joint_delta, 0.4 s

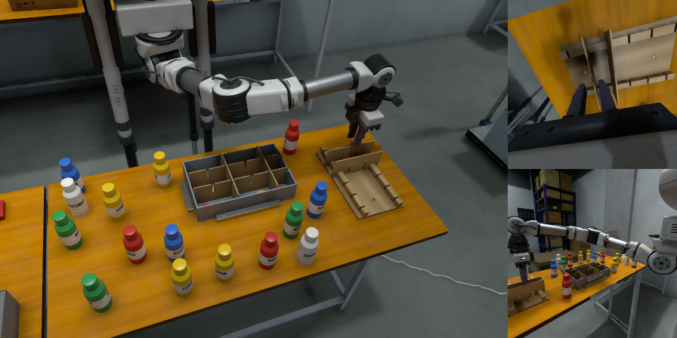R joints -13 103 -86 74 -78 97 -1, 620 468 106, 0 0 -100, 100 -1 0, 23. Torso joints 594. Base. Camera 1255 -124 824, -62 28 -73, 34 94 6

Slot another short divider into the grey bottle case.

R500490493504493490502500 B500500500
